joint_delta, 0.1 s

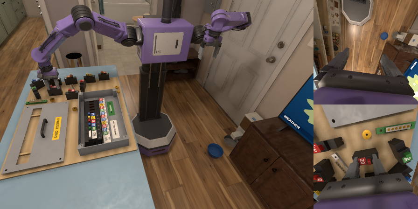R joints 140 47 -77 88 57 -55 83, 109 -729 892, 0 0 -100, 0 -100 0, 39. L joints 148 65 67 137 -14 -116 108, 301 196 1134, 0 0 -100, 0 100 0, 94. Torso joints 765. Base. Camera 1115 -430 1562, -70 28 -66, 30 95 9

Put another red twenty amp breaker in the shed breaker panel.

R534435444520502432531490 L501504499501500498499500 B500500500
